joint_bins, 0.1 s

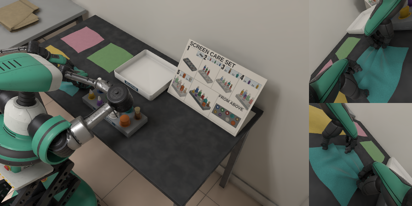R joints 132 21 -92 124 67 -81 85, 456 77 14, 3 -1 -100, 94 35 3, 0, tips 17 45 122, 22 58 125, 4 57 124, -12 53 122, -28 55 109. L joints 114 90 -75 140 85 -65 26, 463 218 15, 1 0 -100, -89 47 0, 61, tips 14 -10 126, 21 -84 126, 4 -89 125, -13 -90 122, -27 -88 109. Torso joints 60. Base. Camera -159 -912 1124, 52 41 -75, 62 -78 1

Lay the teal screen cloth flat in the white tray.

128 128 128 128 128 128 128 0 128 128 128 128 128 128 128 128 128 128 128 128 128 128 128 128 128 128 128 128 128 128 104 128 127 127 128 129 128 128 129 128 128 129 128 128 130 128 128 128 128 128
